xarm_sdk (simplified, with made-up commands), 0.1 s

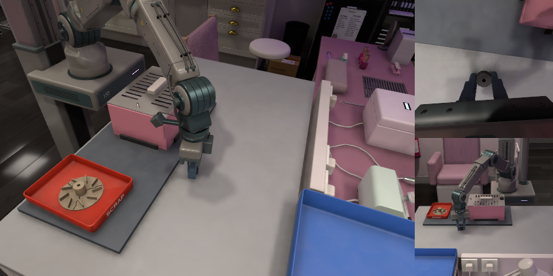R 624 -314 874, 0 1 -100, -22 97 1, 26. Base. Camera 803 -760 1399, -24 72 -65, 94 35 5
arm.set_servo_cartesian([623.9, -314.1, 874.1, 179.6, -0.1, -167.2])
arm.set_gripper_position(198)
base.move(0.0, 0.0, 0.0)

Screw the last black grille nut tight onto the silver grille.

arm.set_servo_cartesian([623.5, -313.9, 890.9, 179.6, -0.1, -164.4])
arm.set_gripper_position(0)
base.move(-0.1, 0.0, 0.0)
